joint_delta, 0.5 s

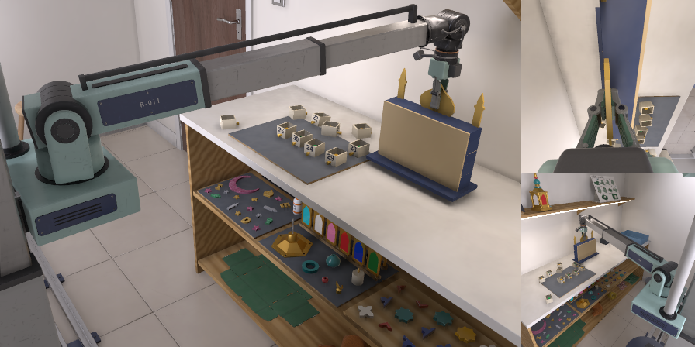R joints 14 96 282 286 0 -96 75, 1043 -250 243, 0 0 -100, -100 -1 0, 6. Torso joints 692. Base. Camera -218 -1088 801, 52 70 -49, 81 -59 1

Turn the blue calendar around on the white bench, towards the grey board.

R487503497497495489273494 B500500500
